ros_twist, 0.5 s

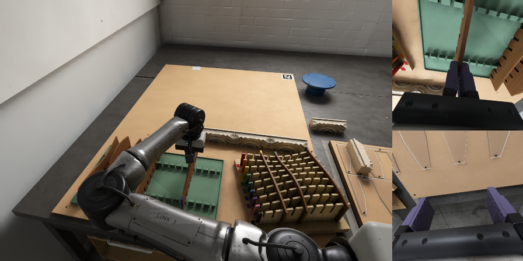R 379 -360 220, 0 0 -100, 0 -100 0, 94. L 412 489 173, 0 0 -100, -1 100 0, 6. Camera -130 357 756, 75 16 -64, 20 -98 -1

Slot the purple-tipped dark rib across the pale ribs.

right_twist: {linear: {x: 0.000, y: 0.000, z: 0.000}, angular: {x: 0.00, y: 0.00, z: 0.00}}
right_gripper: {position: 0.094}
left_twist: {linear: {x: 0.000, y: -0.008, z: 0.019}, angular: {x: 0.00, y: 0.00, z: 0.05}}
left_gripper: {position: 0.000}
